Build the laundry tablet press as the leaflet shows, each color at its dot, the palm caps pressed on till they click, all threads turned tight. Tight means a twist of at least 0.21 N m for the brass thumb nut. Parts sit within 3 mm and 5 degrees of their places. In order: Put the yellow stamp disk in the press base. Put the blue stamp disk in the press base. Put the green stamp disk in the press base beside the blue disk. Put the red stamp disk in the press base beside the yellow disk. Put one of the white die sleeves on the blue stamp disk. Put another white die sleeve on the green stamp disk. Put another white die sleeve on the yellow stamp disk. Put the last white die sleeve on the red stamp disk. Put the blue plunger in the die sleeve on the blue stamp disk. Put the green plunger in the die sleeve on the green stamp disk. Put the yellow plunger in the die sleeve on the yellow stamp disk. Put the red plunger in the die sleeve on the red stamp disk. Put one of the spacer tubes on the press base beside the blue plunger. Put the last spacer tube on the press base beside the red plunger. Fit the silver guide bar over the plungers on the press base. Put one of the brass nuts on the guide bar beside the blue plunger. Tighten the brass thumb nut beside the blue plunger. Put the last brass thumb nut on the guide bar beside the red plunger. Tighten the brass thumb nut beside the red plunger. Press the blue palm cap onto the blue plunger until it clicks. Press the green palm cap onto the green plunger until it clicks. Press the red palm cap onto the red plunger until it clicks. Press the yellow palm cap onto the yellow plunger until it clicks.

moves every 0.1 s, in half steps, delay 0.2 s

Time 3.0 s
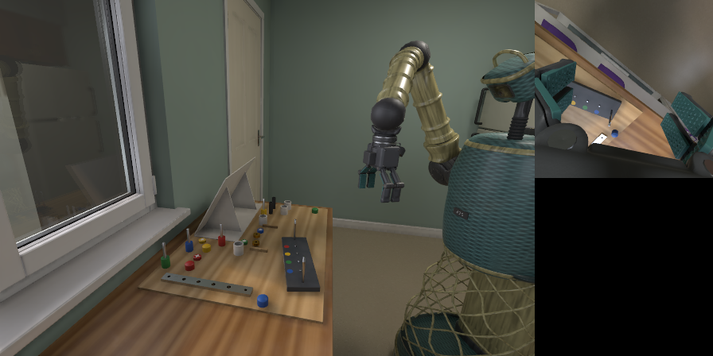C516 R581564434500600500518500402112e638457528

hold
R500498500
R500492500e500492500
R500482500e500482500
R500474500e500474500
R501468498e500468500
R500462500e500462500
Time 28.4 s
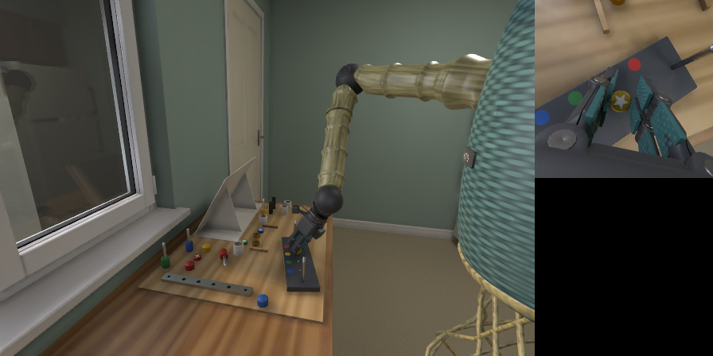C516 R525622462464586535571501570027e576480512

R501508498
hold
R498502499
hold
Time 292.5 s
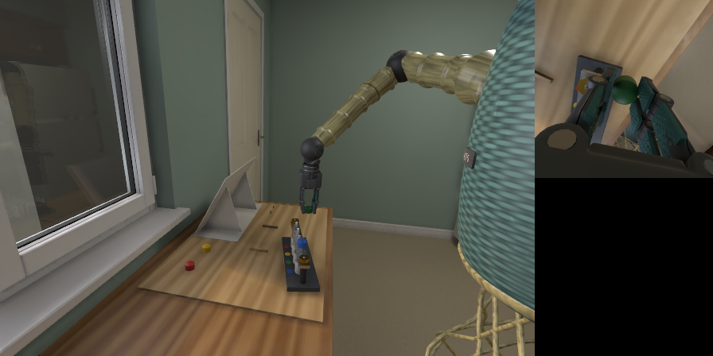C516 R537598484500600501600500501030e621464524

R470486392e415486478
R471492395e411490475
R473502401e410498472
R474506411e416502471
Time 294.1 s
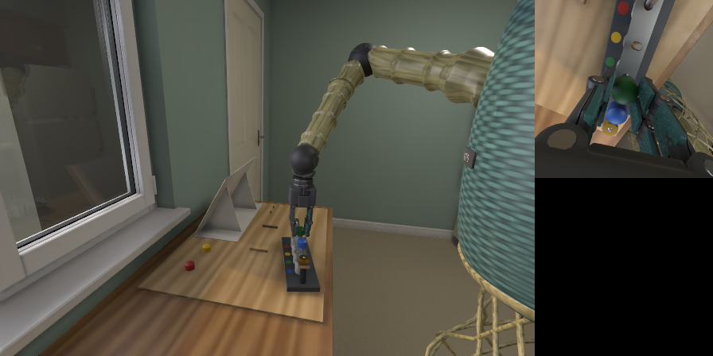C516 R526599447499600500600501502030e587463514

R499508497
R500510500
R500510500
R500510500
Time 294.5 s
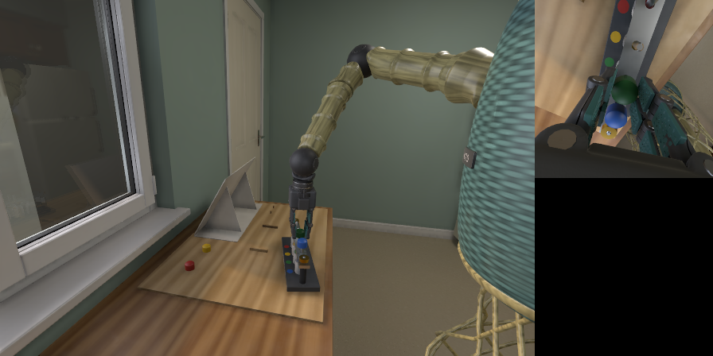C516 R526602447500600500600500502030e586464514

R498508499
R500510500
R500514500
R500518500
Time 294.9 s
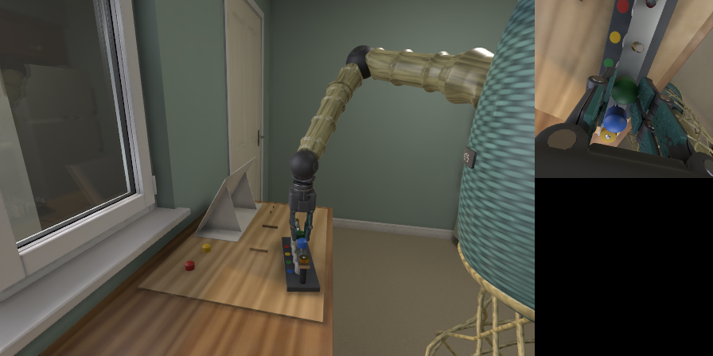C516 R526603447500600501600500502030e585465514

R500522500e494518501
R500500500
hold
hold
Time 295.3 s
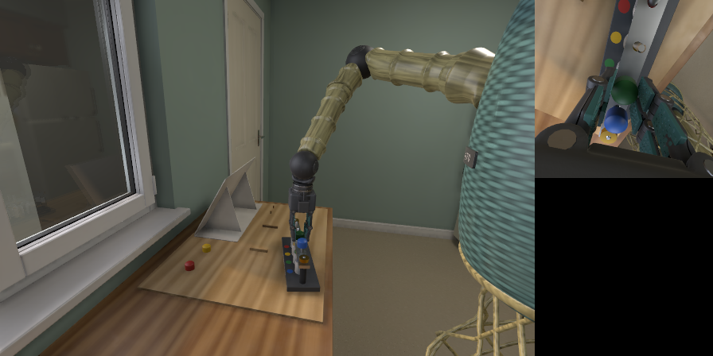C516 R526603447499600501600501502030e585465514

hold
hold
hold
R500500500500500500517
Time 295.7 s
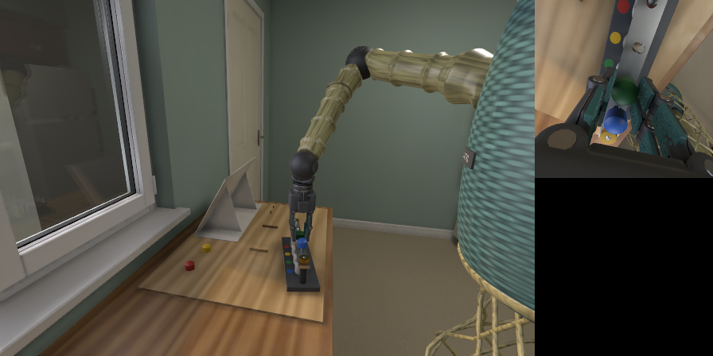C516 R526603447499600501600501502030e585465514

hold
hold
R501498498
R501496498
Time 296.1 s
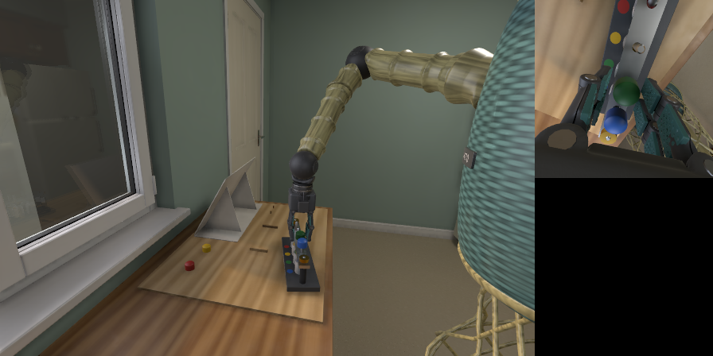C516 R526603447499600501600501502047e585465514

R500486500
R500472500
R498452499
R497440498
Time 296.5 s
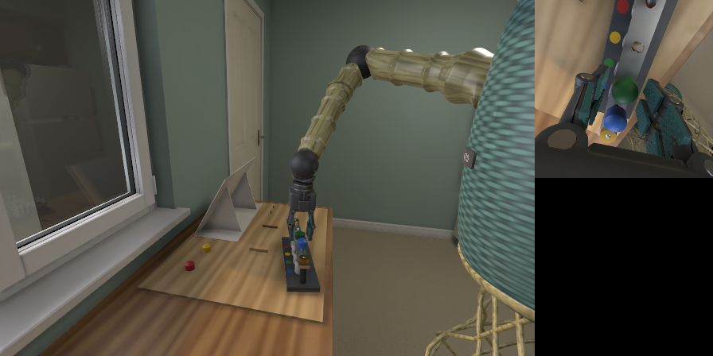C516 R526601447499600501600501502047e586463514

R485452497
R468476497e488490492
R438504498e458508483
R413522499e435518475
